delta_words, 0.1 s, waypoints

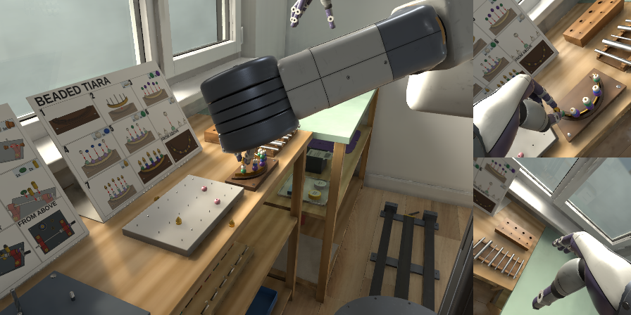R 226 119 1152, 0 100 0, -89 0 45, 96, tips 15 -12 123, 21 106 124, 4 106 125, -13 107 122, -28 104 102. L 14 401 820, 7 99 8, 75 0 -67, 1, tips 15 -36 125, 16 -59 126, 6 -44 69, -10 -41 61, -21 -40 56. Base. Camera 475, 0 44 90, 100 1 0

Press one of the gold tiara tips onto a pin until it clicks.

R left 1 near 1 L down 5 close 1t500497500i501504498m500500500r500500500l500500501 B500500500
